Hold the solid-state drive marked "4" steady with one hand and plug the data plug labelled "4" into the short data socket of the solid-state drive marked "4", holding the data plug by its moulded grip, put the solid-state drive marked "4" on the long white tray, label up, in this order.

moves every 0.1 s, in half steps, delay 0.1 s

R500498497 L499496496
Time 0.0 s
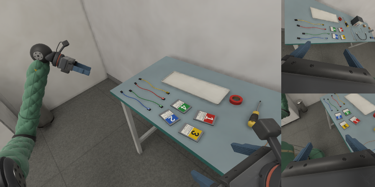C539 R521595298466567566589500546110e584638176 L416597424580560505529469410110e307663379

L499498496
R499498496e497502500 Le500496497
Re494498495 Le501494492
R499500496e492494489 Le500490487
Re489492486 Le499490483
Re489490486 Le500488480
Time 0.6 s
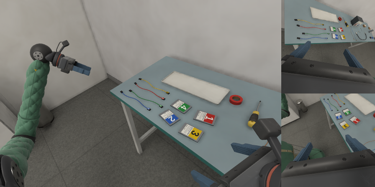C539 R521595298466567565589500546110e583637174 L416597424580560505529468410110e307662377

Re486488485 Le500486480
R499498498e486486485 Le500486477
Re488486484 Le500484477
Re488486484 Le500484480
Re489488486 Le499484483
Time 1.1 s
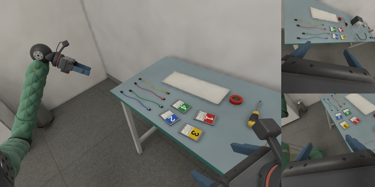C539 R521596298466567566589500546110e580633169 L416597424580560505529469410110e307659371

R499496496e490488490 L500496497e500486487
Re492492493 Le501488492
R500496497 L500494497
hold
hold
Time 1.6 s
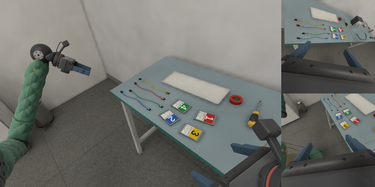C539 R521596298466567566589500546110e578630166 L416597424580560505529468410110e307657367

hold
hold
R501506517 L513504498503506500492
R502518539500498500497 L529516498506512501484
R504528565499496498500 L544526502506520501500
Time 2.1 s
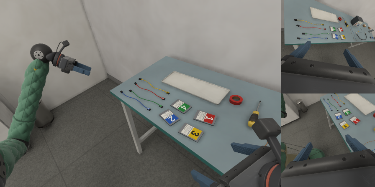C539 R521596299466567566589500546110e578631167 L417597424580560504528469409110e307656367

R507534578499496498500 L554532502506524501478
R505540589499496498500 L564538499508528501500
R506542594499494498500 L569542498511532502492
R507544598 L573542497511534502500
R507544598499496498497 L573544500510534500492
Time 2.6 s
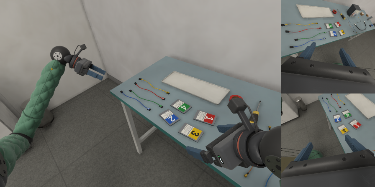C539 R523606321463569563586500550107e577637187 L433607425578561490506476403078e311654373

R506546601499494498500 L574546499510534500500
R508544600500494497495 L574546501511532502492
R507544598500496497500 L573544500511532502500e546478548
R508542597499496498500 L570542499511532502492e555484546
R507544598499496498500 L573544500511534502500
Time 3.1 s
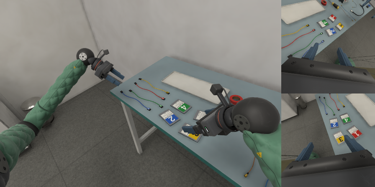C539 R525618346461570560584500554102e574642209 L451619426572564474480484403062e319647385

R508544600500496500500 L571544501511534502494
R506544601500496500500 L571544501510534500500
R507542598500496497497 L566542500510532500500
R507544598500496497497 L557538499511532502500
R508546597499494498500 L547536499511532502500e583514523
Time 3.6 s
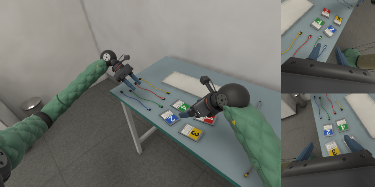C539 R526631373459571557581501558102e568643230 L470632427561568459451492413048e336645395

R507552592499494498500 L550546500510528500500
R507558588500496497500e458506580 L556556500507522500500
R506566581500498497500 L554562502507520502500
R508564570499498498500 L547560502507520502500
R507556555 L537554499507518500500
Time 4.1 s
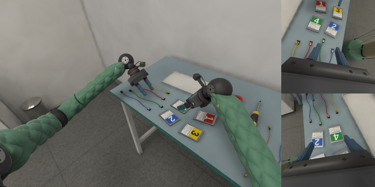C539 R528648401457573553578500563099e559643250 L486648428547572450429497430048e354649399

R503550543502498499500 L529548498507516500500
R503538530502498499500 L520536500506512501500
R503526523 L514524499503508500500
R503512510 L509512498503504500500
hold
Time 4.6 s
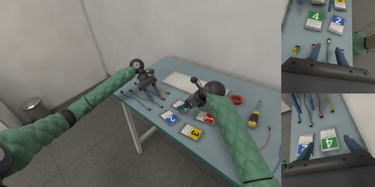C539 R529660412456573552576500565099e553644259 L493660429540575447420500439048e363652399

L499496498
R499496498 L498496497500500500500
R497498500500500500485 L499496496500500500482
R492502503 L504500489
R486506508500502500500 L509502483500500500479
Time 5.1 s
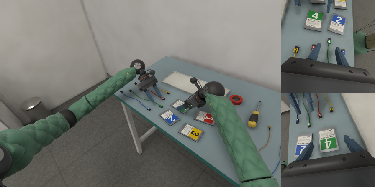C539 R529661413456573552576500564099e553644259 L494661428539575447420500441048e364652399

R480514513 L514506472e523518490
R480520513 L516508468
R486522508 L514514469
R492520503 L513516475
R497514500 L509518483
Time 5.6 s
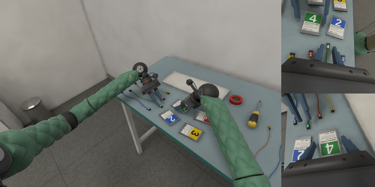C539 R525666416456573552577500564084e550645262 L497664422539575447419500441027e366655397

R499508498 L504518489
L501514494
R499502498 L500508497
hold
L499502498
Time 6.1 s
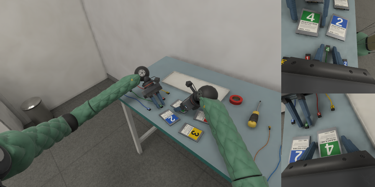C539 R525668417457573553577500564084e549646262 L498668420539575447420500441027e366657396

hold
hold
R499502498499502498460 L499502498500498500473
R499502498499502498460
R499502498500500500460 L499502498501500502500
R499502498500500500460
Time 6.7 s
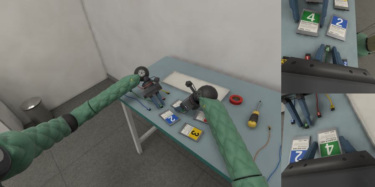C539 R525668417457573553577500563069e549646262 L498668420540575447420500440016e366657396

R499502498500500500490 L500502497
R499502498500500500490
R499502498500500500490 L502494499
R499500498 L503480500
L510460507
L519444515
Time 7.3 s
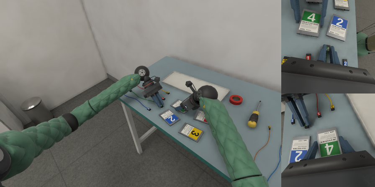C539 R525668417457573552577500564069e549646262 L499668420539575447420500440013e366656397

L533448530500496500500e561488517
L550464545500494500500e577490515
L560488550500494500500e583492510
L560510542502494499500
L548526524502494499500
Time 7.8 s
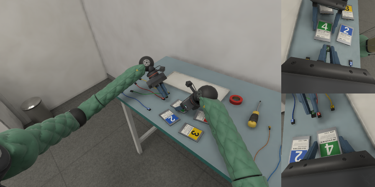C539 R525668417457573552577500564069e549646262 L507658429540575448421499438013e380653401

L533534507
L522534496
L513528490
L507514490
hold
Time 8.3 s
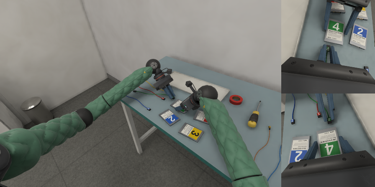C539 R525668417457573552577500564069e549646262 L518666433542575449423500436013e387654399

L499498496
hold
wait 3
L499494496
hold
L498494497
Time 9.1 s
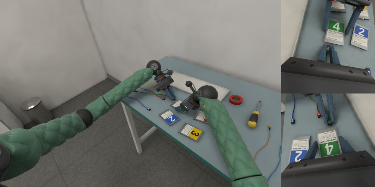C539 R525668417457573552577500564069e549646262 L518667432542575449423500436013e387655399

hold
hold
L506500495
L510502493500502500500
L508502494
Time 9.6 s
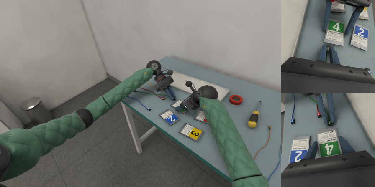C539 R525668417457573552577500564069e549646262 L519668432542575449423500436013e387655399

L502498496
hold
hold
L502498496
L504498495
L504498492
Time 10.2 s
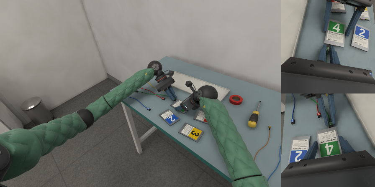C539 R525668417457573552577500564069e549646262 L520668431542575449423500437013e388655399

L504496492
R497498500 L507496490
R496498501500498500500 L507496487
R494498502 L509496486
R489498506 L509496486
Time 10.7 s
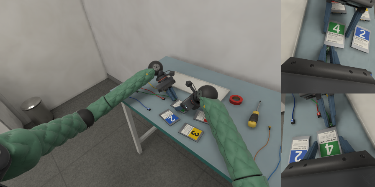C539 R525668417457574552577500564069e549646262 L520668430542576449423500436013e389655399

R489498508 L509496483
R487498510 L509496483499500498500
L508496484
hold
R492498503 L504496489
R494498499 L501496494
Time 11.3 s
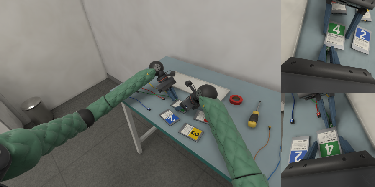C539 R525668417457574552577500564069e549645263 L521668430541576451423500436013e389655399

R498498497 L498498497
R498498494 L497498500
R501498494 L497498500
hold
hold
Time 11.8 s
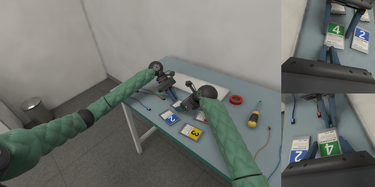C539 R525668417457574552577500564069e549646262 L521668430542575449423500436013e389655399

R499498496 L499496498503500500519
L499492498e518502497
L495474504
L487452510500500500500
L471432515
Re485506514 L455422517500498500500
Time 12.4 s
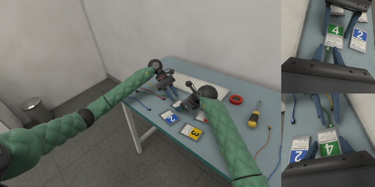C539 R525668417457573552577500564069e549646262 L520665430542575449423500436032e389654400

R499498498 L435426517500488500500
R499496498 L423440514500476500500e432492504
R498480501 L408448512501472502500e413494498
R499458506 L402456510501472502500e405490497
R501432512 L400458511500474500500e402486494
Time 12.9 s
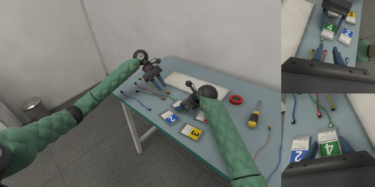C539 R525667417456573552577500564069e548646263 L502647435548576456433500426032e371649402

R502416516500502500500 L396458512500474500500e400480491
R502402519 L399458509498474501500e402476487
R502394519 L399458509498474501500e405474484
R502390519 L403460508501476502500e411474482
R503390520 L408462507501476502500e419476479
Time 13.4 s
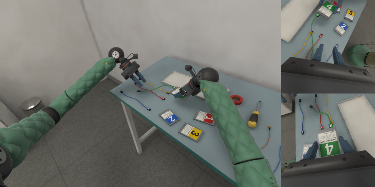C539 R525645422457574552577500563069e551635270 L475637439557576470453500412032e341642399

R505390524 L420466508500480500500e436484478
R509390526502502499500 L434472505500482500500e453490481
R523396530 L447478503501486502500e465494484
R541406534 L460482503501490502500
R562422541500502500500 L477488500
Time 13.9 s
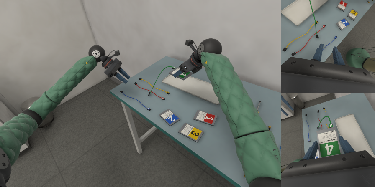C539 R527620428458574553578500563069e552618280 L456630441561576480469500405032e322638393

R574442544500504500500
R583464543
R582480538502504499500
R571490531
R558494524 L498496497
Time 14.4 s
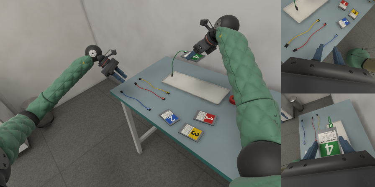C539 R545605440458574553579501562069e547598291 L452628442562577482472501404032e320638392

R545494516502502499500
R532496509
R517496502
hold
hold
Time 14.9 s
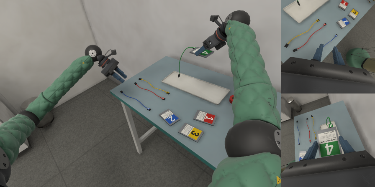C539 R558605447459574554579500561069e542588297 L452628442562577482472500404032e320637391

hold
hold
R498496494 L499496496
hold
hold
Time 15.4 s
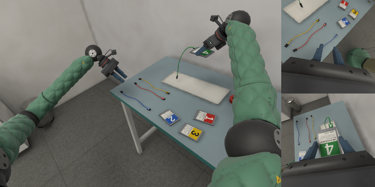C539 R558605447459574554580500561069e542588297 L452628442562577482472500404032e320637391

hold
hold
hold
hold
hold
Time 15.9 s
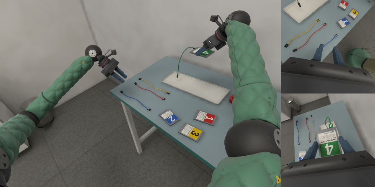C539 R558605447459574554580500561069e542588297 L452628442562577482472500404032e320637391

hold
hold
hold
hold
hold
